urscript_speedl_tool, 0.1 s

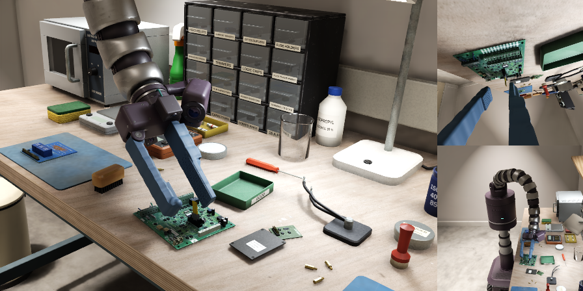R -8 340 631, 50 61 -62, 79 -3 62, 47. Camera 394, 2 37 93, 100 -5 0

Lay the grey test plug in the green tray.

speedl(in_tool([0.029, -0.026, 0.038, 0.02, 0.01, -0.03]), a=5)
rq_move(205)
